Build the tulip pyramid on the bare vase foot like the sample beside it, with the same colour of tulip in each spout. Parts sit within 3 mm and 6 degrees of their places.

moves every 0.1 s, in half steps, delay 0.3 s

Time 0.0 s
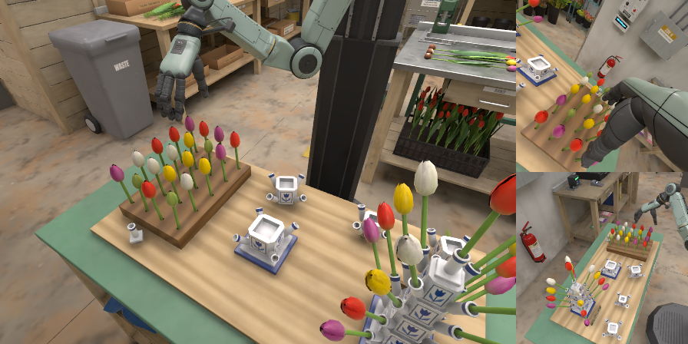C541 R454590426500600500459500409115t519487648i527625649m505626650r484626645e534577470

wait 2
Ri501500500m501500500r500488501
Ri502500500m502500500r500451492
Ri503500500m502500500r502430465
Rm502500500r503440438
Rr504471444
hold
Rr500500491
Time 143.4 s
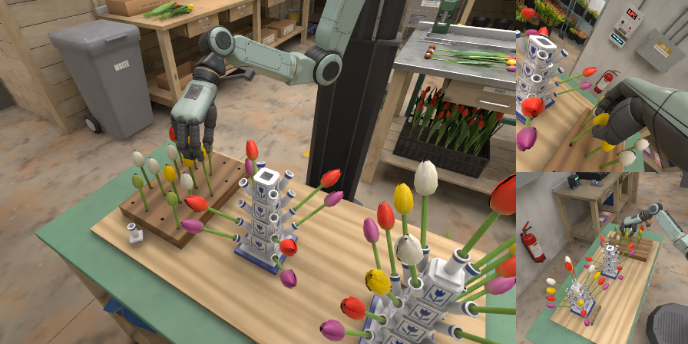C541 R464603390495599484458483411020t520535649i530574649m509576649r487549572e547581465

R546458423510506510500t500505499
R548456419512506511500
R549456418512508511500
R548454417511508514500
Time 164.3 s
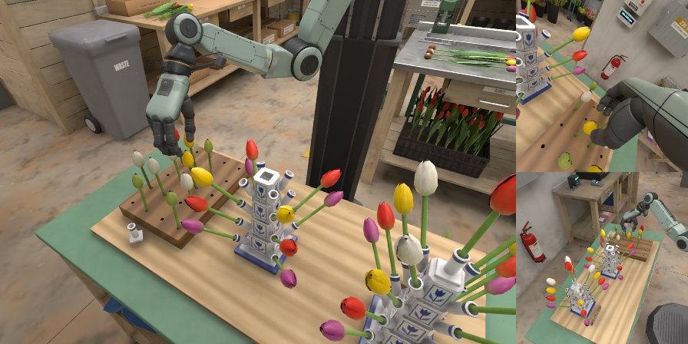C541 R451603397504600502459503409042t519526649i530587650m508587650r487548580e531574459

R501538502t500502500i500498500m500498500
R501538502t500504500i500495500m500495500
R501532502
R500526500t501504500i500499500m500498500r500500499
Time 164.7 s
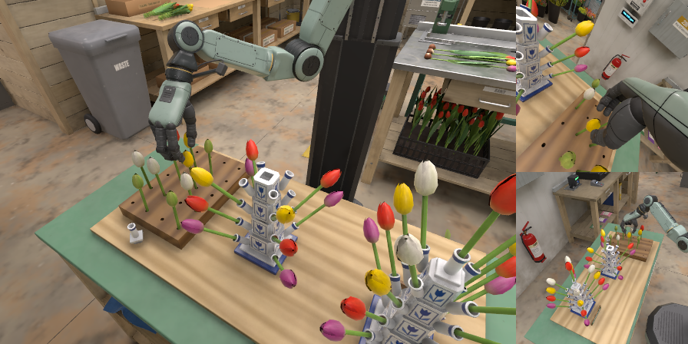C541 R452608397504600501460503409042t519526649i530587650m508587650r487548580e532574460

R502518499t501500500i500499500m500499500r500500501
R502508499t500501500i500499500m500499500r500501500
Rt500504499i500497499m500497499r500501498
Rt500501500i500499500m500499500r500499500
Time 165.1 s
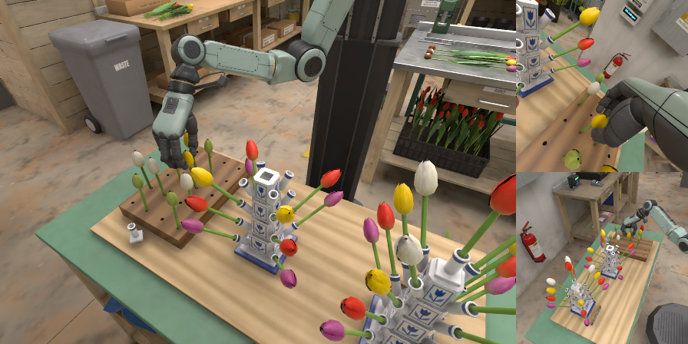C541 R452615398504600501460502409033t519530649i530583650m508582650r487548579e534575461

Ri500499500m500498500r500499501
Rt500503500i500497500m500496500
Rt500504500i500496500m500495500
Ri500496500m500495500
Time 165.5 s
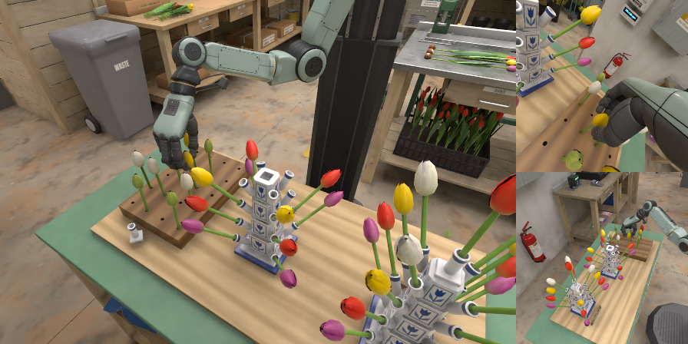C541 R452616397504600501460502409030t520532648i530581650m508581650r487548579e534576461

Rt500499500i500496500m500501500
Ri500496500m500501500
Ri500496500
Rt500501500i500501500m500499500
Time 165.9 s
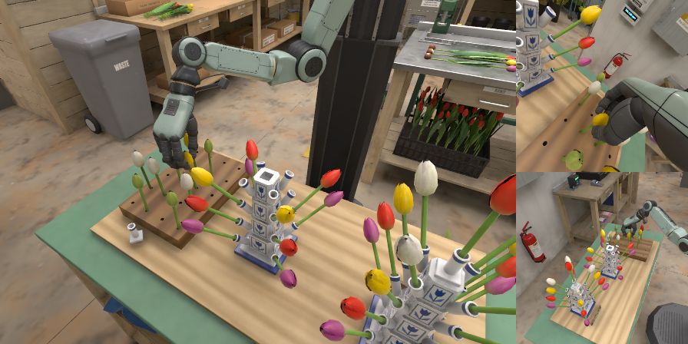C541 R452615397504600501460502409024t520534649i530577650m508577650r487548580e534576461

Rt500505499i500500499m500498499r500501498
Rr500500497
Rr500500496
Ri500498500m500498500r500500496
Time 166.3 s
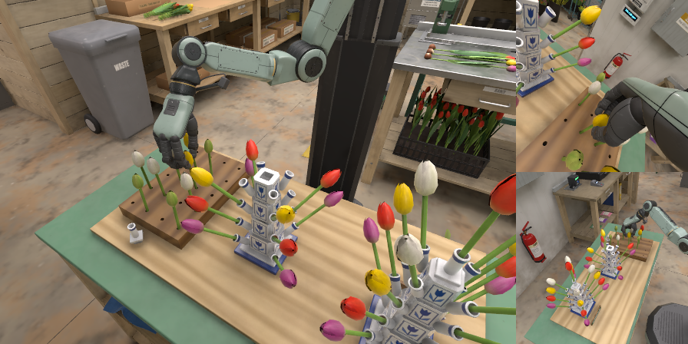C541 R452615397504600501460502409024t520533649i531575650m508577650r487548580e534576461

Rt500502500
Rr500501498
Rt500503500
R500498500
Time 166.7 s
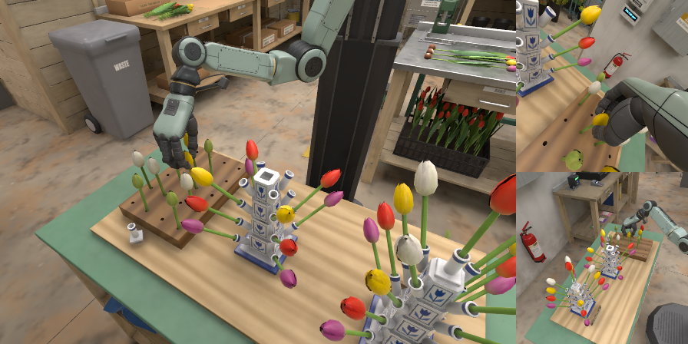C541 R452616397504600501460502409022t520535648i531575649m508577650r487549575e534576461

R500490500
R498478501
R497460500t501504499i499498500m500498499r500500499
R499448498
R502454499500502500500
